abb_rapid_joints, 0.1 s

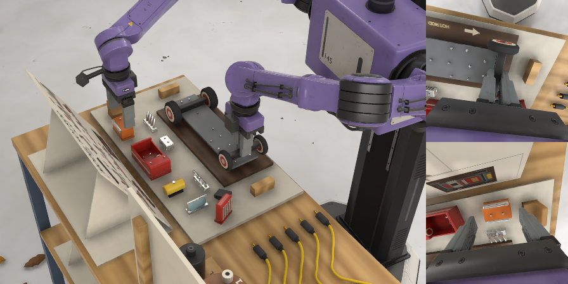R joints 108 30 54 66 91 87 -5, 627 -245 859, 0 0 -100, 11 -99 0, 80. L joints 117 19 63 110 88 78 -114, 406 14 865, 0 0 -100, -13 99 0, 13. Torso joints 668. Base. Camera 969 1025 1914, -32 -67 -67, -90 43 0
T_ROB_R: MoveAbsJ [108.3,29.7,53.9,65.7,91.1,87.4,-4.7], vmax, fine, tool0;
T_ROB_R: g_MoveTo 80.4;
T_ROB_L: MoveAbsJ [117.2,19.0,62.7,110.1,88.0,77.6,-113.8], vmax, fine, tool0;
T_ROB_L: g_MoveTo 13.1;
Set_torso [668.4];
Set_base [0.0,0.0,0.0];

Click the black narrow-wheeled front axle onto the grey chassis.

T_ROB_R: MoveAbsJ [107.1,29.5,53.9,65.2,91.0,86.3,-4.4], vmax, fine, tool0;
T_ROB_L: MoveAbsJ [116.5,18.7,62.2,109.7,87.6,77.0,-113.6], vmax, fine, tool0;
T_ROB_L: g_MoveTo 0.0;
